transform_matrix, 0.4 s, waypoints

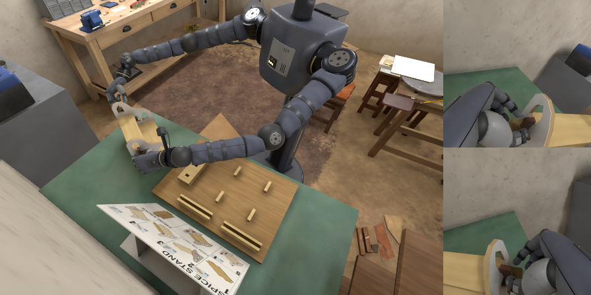R 726 -347 979, 9 71 -70, 99 -14 -2, 9, tips 15 30 124, 15 65 126, 7 43 74, -10 41 65, -21 39 59. L 747 -34 975, -1 -86 -51, -100 -2 4, 10, tips 15 -30 124, 15 -65 126, 6 -44 73, -10 -40 65, -22 -39 60. Base. Camera 773 584 1653, -34 -53 -77, -83 55 -1
right matrix: 0.113 0.989 0.092 0.726 0.686 -0.145 0.713 -0.347 0.718 -0.017 -0.695 0.979; gripper: 0.009; thumb: 0.015 0.030 0.124; index: 0.015 0.065 0.126; middle: 0.007 0.043 0.074; ring: -0.010 0.041 0.065; little: -0.021 0.039 0.059
left matrix: 0.048 -0.999 -0.007 0.747 -0.510 -0.019 -0.860 -0.034 0.859 0.044 -0.511 0.975; gripper: 0.010; thumb: 0.015 -0.030 0.124; index: 0.015 -0.065 0.126; middle: 0.006 -0.044 0.073; ring: -0.010 -0.040 0.065; little: -0.022 -0.039 0.060
base: 0.000 0.000 0.000

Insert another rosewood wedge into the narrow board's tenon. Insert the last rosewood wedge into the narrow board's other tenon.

right matrix: 0.111 0.989 0.093 0.681 0.687 -0.144 0.712 -0.360 0.718 -0.015 -0.696 1.024; index: 0.015 0.064 0.125; middle: 0.006 0.043 0.074
left matrix: 0.044 -0.999 -0.013 0.703 -0.512 -0.012 -0.859 -0.012 0.858 0.045 -0.512 1.016; gripper: 0.009; index: 0.015 -0.064 0.125; middle: 0.006 -0.043 0.074; little: -0.021 -0.039 0.060
